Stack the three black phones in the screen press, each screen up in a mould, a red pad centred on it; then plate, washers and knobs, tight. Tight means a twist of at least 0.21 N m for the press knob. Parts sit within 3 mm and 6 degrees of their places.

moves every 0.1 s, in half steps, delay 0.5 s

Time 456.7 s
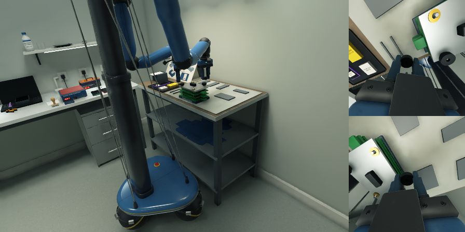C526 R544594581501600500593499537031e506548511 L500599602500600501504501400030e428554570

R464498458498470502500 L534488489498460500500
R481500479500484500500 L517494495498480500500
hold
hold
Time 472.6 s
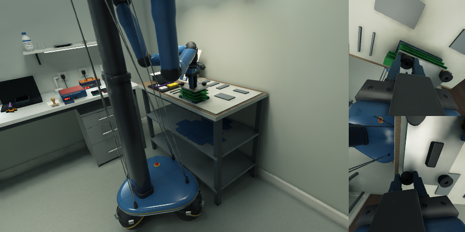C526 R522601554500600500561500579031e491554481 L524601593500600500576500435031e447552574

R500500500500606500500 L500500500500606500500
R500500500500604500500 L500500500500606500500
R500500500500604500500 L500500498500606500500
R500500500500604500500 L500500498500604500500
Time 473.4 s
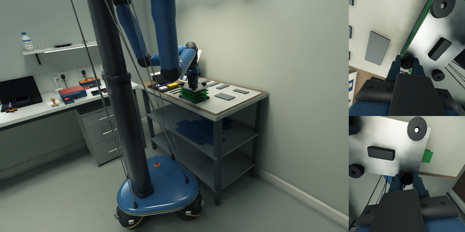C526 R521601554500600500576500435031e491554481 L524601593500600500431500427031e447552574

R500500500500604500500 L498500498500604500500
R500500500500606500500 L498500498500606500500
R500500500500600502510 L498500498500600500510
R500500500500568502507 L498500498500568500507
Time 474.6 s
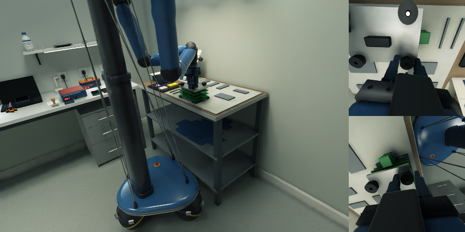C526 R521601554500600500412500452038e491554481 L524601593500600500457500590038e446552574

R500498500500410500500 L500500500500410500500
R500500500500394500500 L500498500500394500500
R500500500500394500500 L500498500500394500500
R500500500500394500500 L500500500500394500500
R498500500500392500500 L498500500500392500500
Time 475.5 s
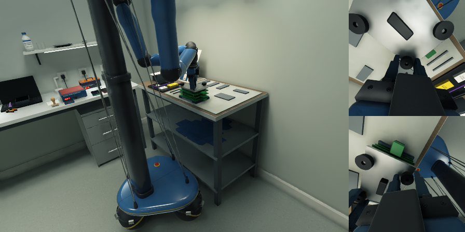C526 R522601554500600500477500403038e491554481 L524601593501600500404501528038e446552574

R500500500500392500500 L500498500500392500500
R500500500500392500500 L500500500500392500500
R500500500500394500500 L500500500500394500500
R500500498500394500500 L500500500500394500500
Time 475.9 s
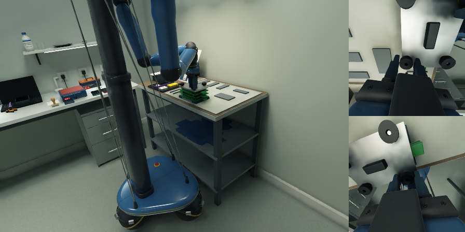C526 R521601554500600500555500417038e491554481 L524601593500600500414501449038e446552574

R500498498500392500500 L500500500498392500500
R500498500500392500482 L500500500498392500482
R500500500500394498500 L500498500500394500500
R498500500500408498500 L500498500500408500500
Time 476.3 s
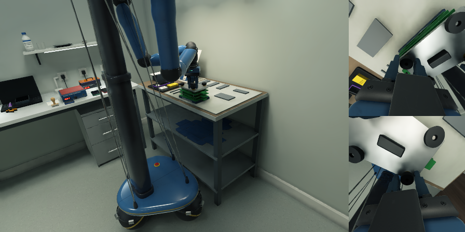C526 R521601554500600500599500483038e491554481 L524601593500600501478501403038e446552574

R498500500500482500500 L500500500500482500500
R500500500500562500500 L500500500500562500500
R500500500500598500500 L500500500500598500500
R500500500500606500500 L500500500500606500500
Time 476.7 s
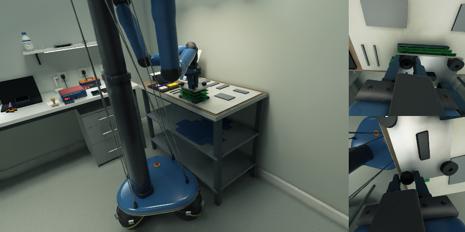C526 R522601554500600500580500560038e491554481 L524601593500600500555500417038e447552574

R500500500500606500500 L500500500500606500500
R500500500500606500500 L500500500500604500500
R500500500500606500500 L500500500500604500500
R500500500500604500500 L500500500500606500500
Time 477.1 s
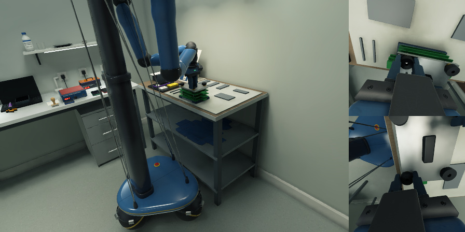C526 R521601554500600500583500556030e491554481 L524601593500600500551500414030e447552574

R500500500500604500500 L500500500500606500500
R500500500500606500500 L500500500500606500500
R500500500500606500500 L500500500500604500500
R500500500500606500500 L500500498500604500500
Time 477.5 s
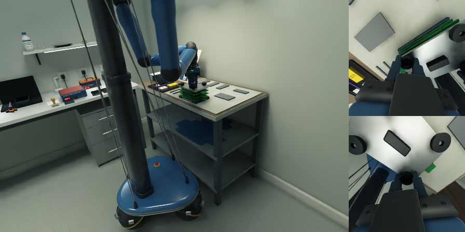C526 R521601554500600500598500480030e491554481 L524601593500600500475500403030e447552574

R500500500500604500500 L500500498500606500500
R500500500500604500500 L500500498500606500500
R500500500500606500500 L498500498500606500500
R500500500500606500500 L498500498500606500500
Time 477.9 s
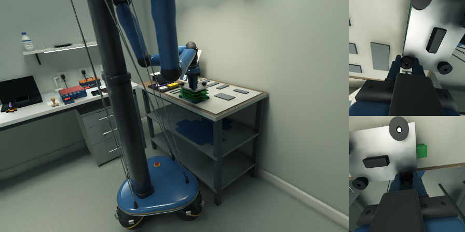C526 R521601554500600500554500416030e491554481 L524601593500600500413500451030e447552574

R500500500500604500500 L498500498500604500500
R500500500500598500510 L498500500500598500510
R500500500500570500508 L498500500500570500508
R500500500500536500500 L498500500500536500500
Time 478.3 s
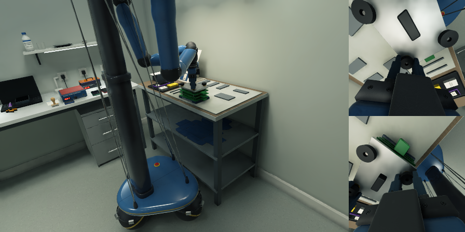C526 R521601554500600500478500403030e491554481 L524601593500600500404500528030e447552574

hold
R500500500500504500500 L498500500500502500500
L500498500
L500498500500500500500
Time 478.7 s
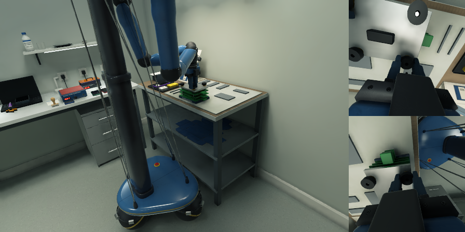C526 R521601554500600500421500438030e491554481 L524601593500600500443500582030e447552574

hold
hold
R498498500500454500500 L500500498500454500500
R498498500500408500500 L500500500500410500500
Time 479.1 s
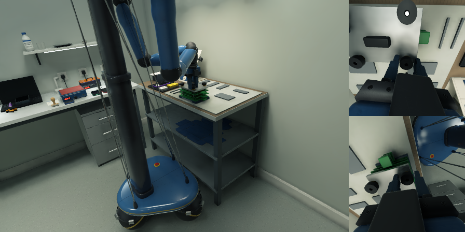C526 R522601554500600500412500452038e491554481 L524601593500600500457500590038e446552574

R500500500500394500500 L500500500500394500500
R500500500500394500500 L500500500500394500500
R500500500500392500500 L500500500500394500500
R500500500500392500500 L500500500500392500500
R500500498500392500500 L500498500500392500500
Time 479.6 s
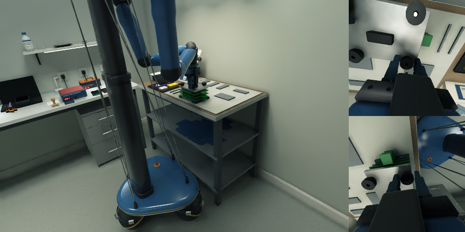C526 R521601554500600500426500433038e491554481 L524601593500600500437500578038e446552574

R500498498500394500500 L500498500500394500500
R500498500500394500500 L500500500500392500500
R500500500500392500500 L500500500500392500500
R500500500500392500500 L500500500500394500500
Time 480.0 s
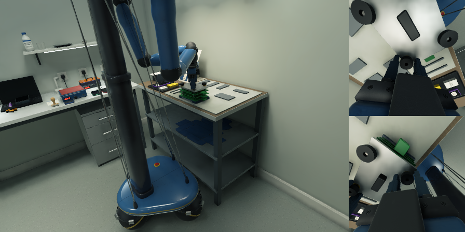C526 R521601554500600500498500400038e491554481 L524601593500600500400500508038e446552574

R500500500500394500500 L500498500500394500500
R500500500500394500500 L500498500500392500500
R498500500500392500500 L500500500500392500500
R498500500500392500500 L498500500500394500500
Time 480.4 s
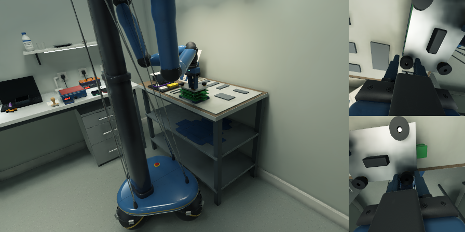C526 R522601554500600500571500429038e491554481 L524601593500600500426500433038e446552574

R500498500500392500482 L498500500500394500482
R500498500500394500500 L500500500500392500500
R500500500500408500500 L500500500500406500500
R500500500500482500500 L500498500500482500500
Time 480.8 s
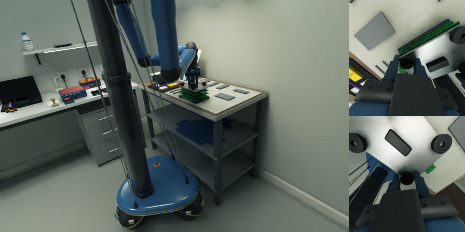C526 R522601554500600500600500503038e491554481 L524601593500600500498500400038e447552574

R500500500500562500500 L500498500500562500500
R500500500500598500500 L500498500500598500500
R500500500500606500500 L500498500500606500500
R500500500500606500500 L500498500500606500500
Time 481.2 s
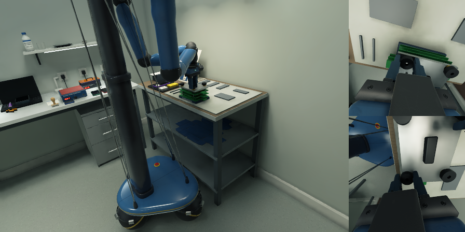C526 R522601554500600500568500574031e491554481 L524601593500600500570500429031e447552574

R500500500500604500500 L500498500500606500500
R500500500500604500500 L500498500500606500500
R500500500500606500500 L500498500500604500500
R500500500500606500500 L500498500500604500500
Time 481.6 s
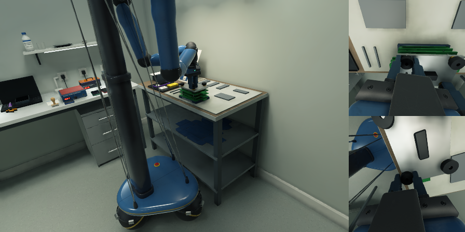C526 R521601554500600500592500539031e491554481 L524601593500600500534500406030e447552574

R500500500500606500500 L500498500500606500500
R500500500500604500500 L500498500500606500500
R500500500500604500500 L500498500500606500500
R500500500500606500500 L500498500500604500500
